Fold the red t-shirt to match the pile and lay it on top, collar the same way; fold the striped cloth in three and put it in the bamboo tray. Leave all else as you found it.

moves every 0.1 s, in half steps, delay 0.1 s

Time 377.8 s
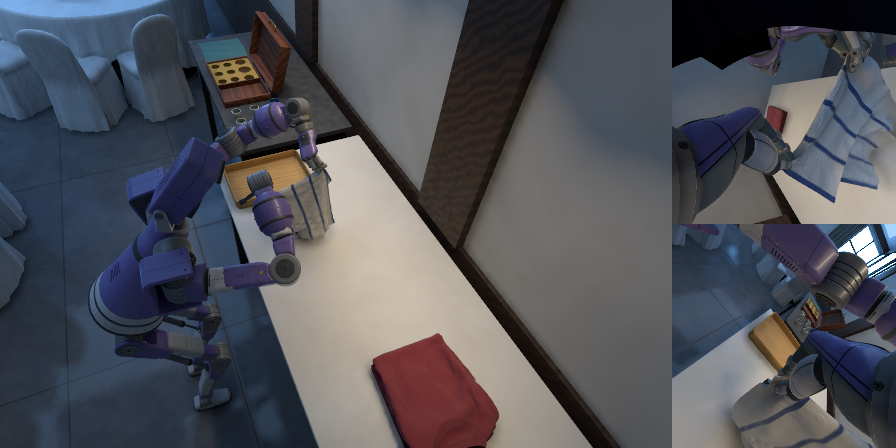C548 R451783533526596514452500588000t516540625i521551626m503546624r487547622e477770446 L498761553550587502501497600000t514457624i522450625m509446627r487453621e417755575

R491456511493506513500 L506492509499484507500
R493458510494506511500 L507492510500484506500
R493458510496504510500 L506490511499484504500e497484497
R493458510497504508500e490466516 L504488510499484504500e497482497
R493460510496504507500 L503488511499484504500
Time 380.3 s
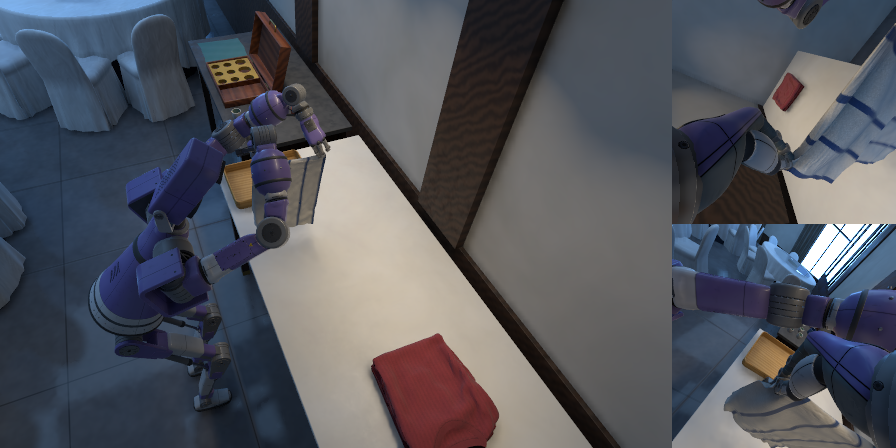C548 R446752540503600501462501593000t516540625i521551626m503547624r487547622e468749462 L499752562534593514462500593000t514458624i522450625m509445627r487453621e416746571

hold
hold
hold
hold
hold
R501500493 L506498494
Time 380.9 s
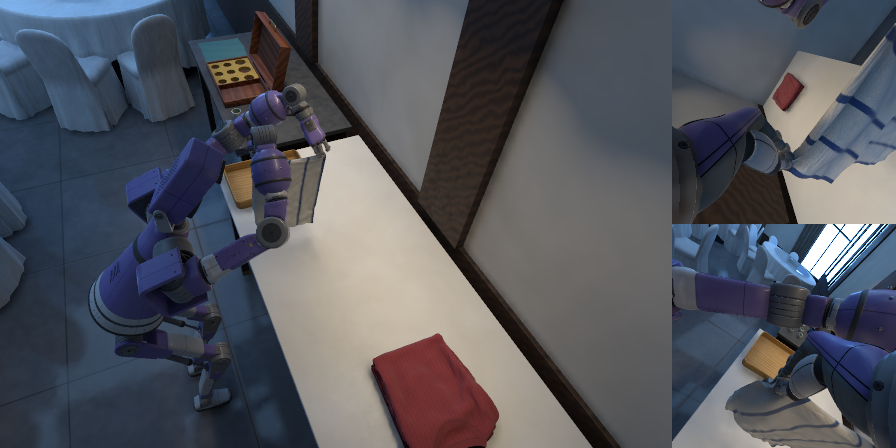C548 R446752540503600501462501593000t516540625i521551626m503547624r487547622e468749462 L499752562534593514462500593000t514458624i522450625m509445627r487453621e416746571

R504500487501500501500 L506494489
R506498483 L507490484501500496500
R504498482 L509488483
R506498480 L509488480
R507500479499500501500 L507488479503500497500
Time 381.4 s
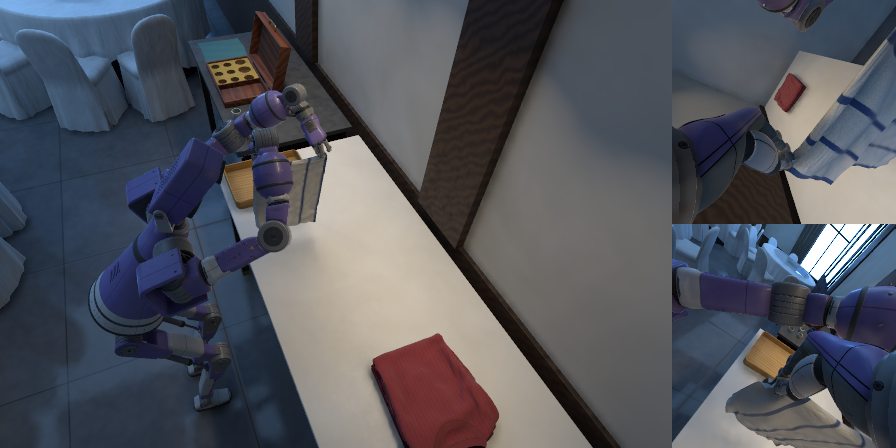C548 R448752536502600501462500593000t516540625i521551626m503547624r487547622e470750458 L500749557536592514462500593000t514458624i522450625m509445627r487453621e418745569

R509500477 L509488477
R509498477 L509486477501500496500
R510498479501500501500 L507486476
R510498479 L507486476
R510498479499500501500 L507488479500500497500
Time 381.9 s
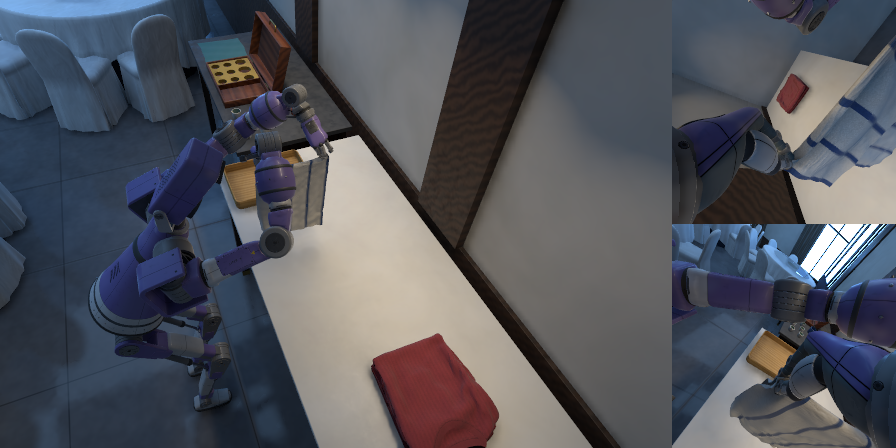C548 R451751530501600501462499592000t516540625i521551626m503547624r487547622e472751454 L502746551538591516462500592000t514457624i522450625m509445627r487453621e419743566

R507500482499500501500e504496482 L506488480501500496500
R507500484e504494479 L506490483
R506498486e503492480 L504492484
hold
R500500497 L501498499
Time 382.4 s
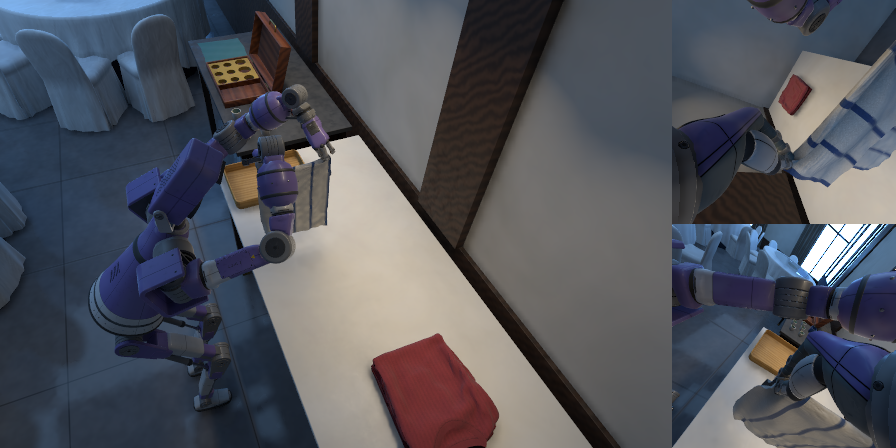C548 R452751526500600501462500592000t516540625i521551626m503547624r487547622e473750450 L503743547539591516462500593000t514457624i522450625m509445627r487453621e420741564

hold
hold
hold
hold
hold
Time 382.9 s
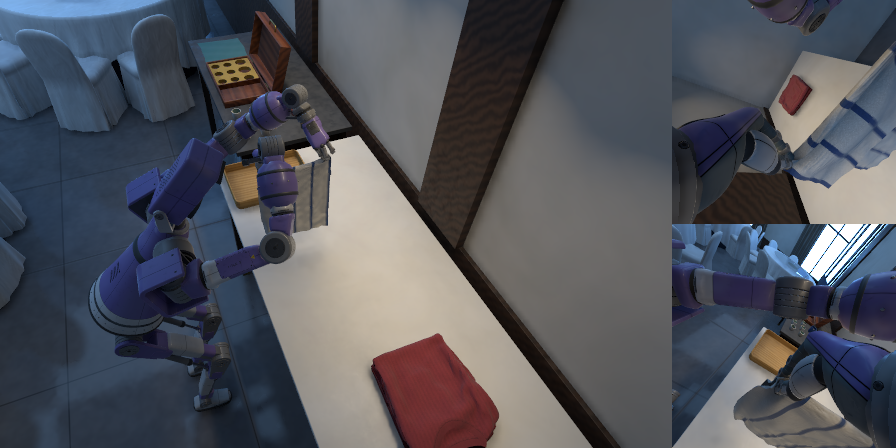C548 R452751526500600501462500592000t516540625i521551626m503547624r487547622e473750450 L503743547539591516462500593000t514457624i522450625m509445627r487453621e420741564

hold
R500500500
hold
hold
hold
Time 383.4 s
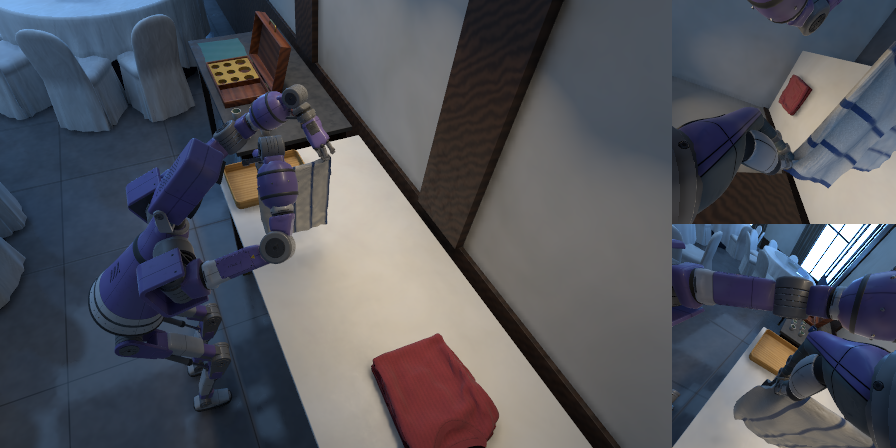C548 R452751526500600500462500592000t516540625i521551626m503547624r487547622e473750450 L503743547539591516462500593000t514457624i522450625m509445627r487453621e420741564

hold
hold
hold
hold
hold
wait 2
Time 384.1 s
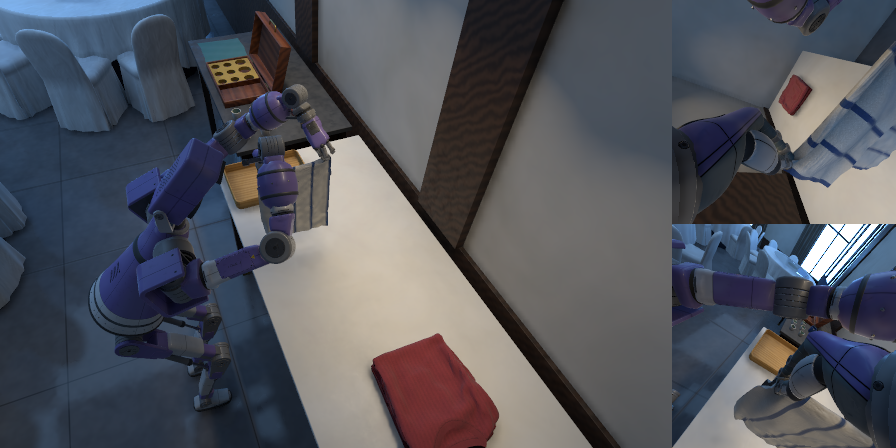C548 R452751526500600500462500592000t516540625i521551626m503547624r487547622e473750450 L503743547539591516462500593000t514457624i522450625m509445627r487453621e420741564

hold
hold
hold
R501510499 L501510499
R503520497 L501520499499500501500
R503526497 L504526499499500504500e499508507
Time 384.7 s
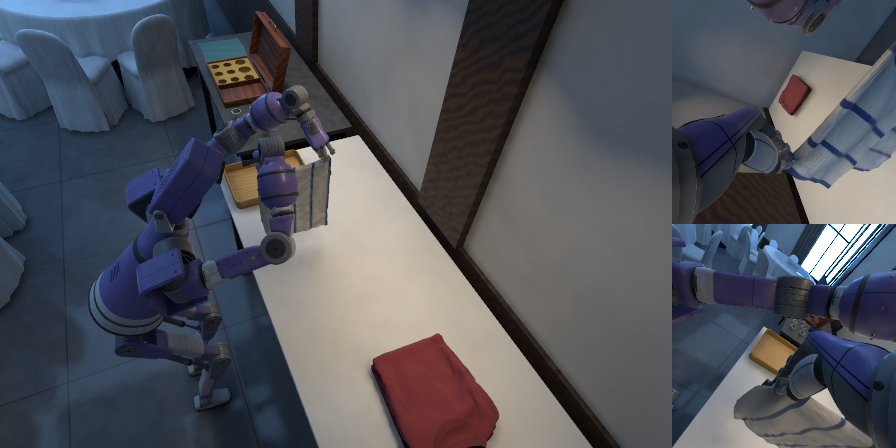C548 R453753526501600500462500592000t516540625i521551626m503547624r487547622e473752449 L504745547539591516462500593000t514457624i522450625m509445627r487453621e420743565

R503528497 L506528497499500504500
R504530496 L504528496499500504500
R504532496499500501500 L503532497497500506500
R504532496 L503532497497500506500
R504530496 L504530496499500504500
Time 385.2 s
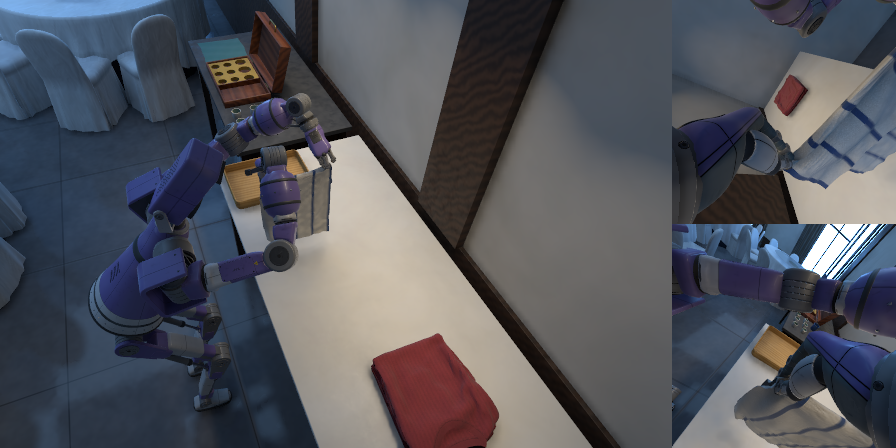C548 R454762525500600500462500592000t516540625i521551626m503547624r487547622e476758446 L504754546534593514462500593000t514457624i522450625m509445627r487453621e420746566

R504526496 L503526494497500503500
R503520497 L503522497497500503500
R501512499 L500510500
hold
L500500500
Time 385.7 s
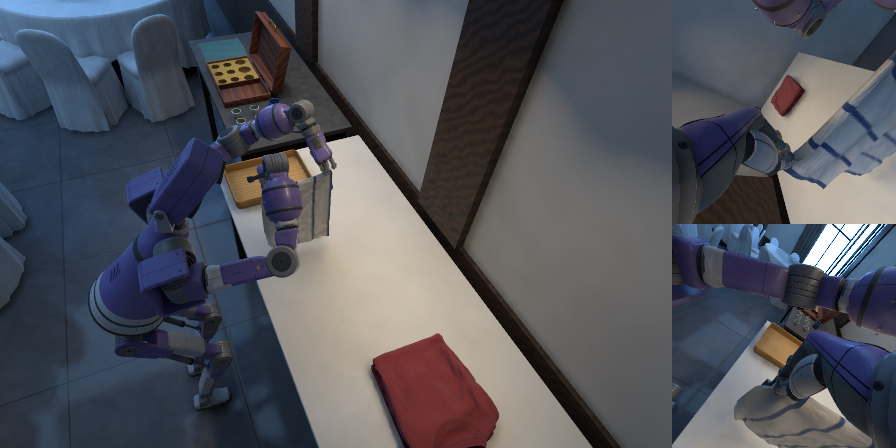C548 R454766524500600500462500592000t516540625i521551626m503547624r487547622e477761445 L505758545532594513463500593000t514457624i522450625m509445627r487453621e421749568

hold
hold
hold
B500502500
B500505500
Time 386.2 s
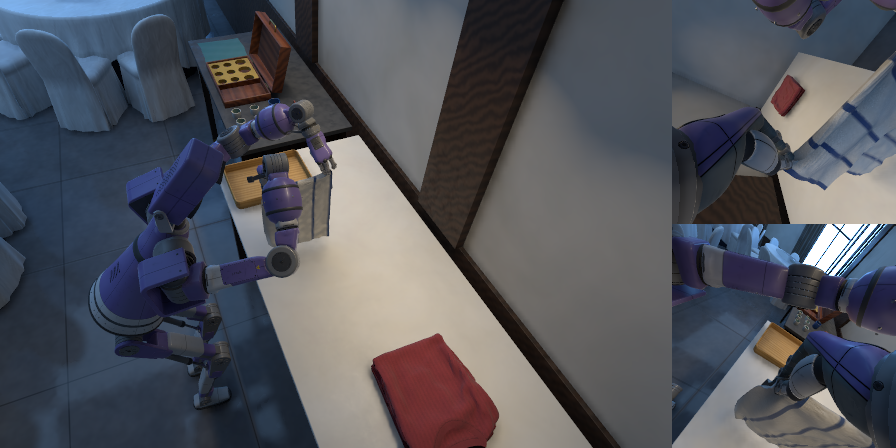C548 R454766524500600500462500592000t516540625i521551626m503547624r487547622e476761445 L505758545532594513463500593000t514457624i522450625m509445627r487453621e421749568

B500509500
B500512500
B500516500
B500520500
B500523500
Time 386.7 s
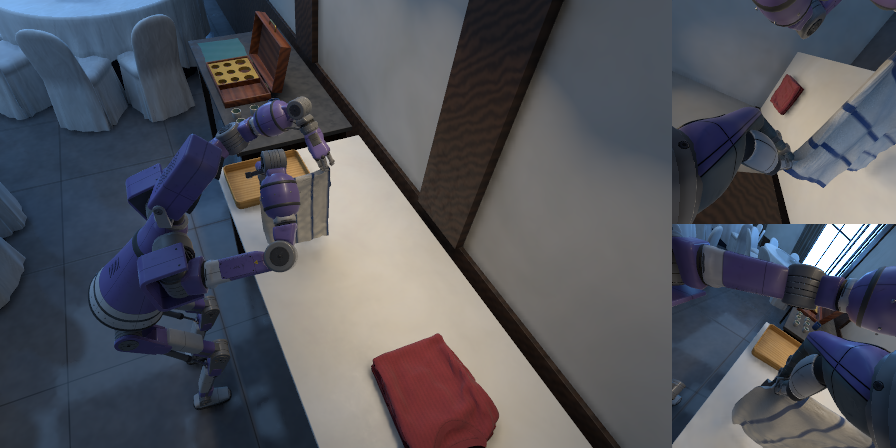C548 R451766531500600500462500592000t516540625i521551626m503547624r487547622e474761452 L502758552532594513463500593000t514457624i522450625m509445627r487453621e418749575

B500525500
B500528500
B500530500
B500533500
B501535500
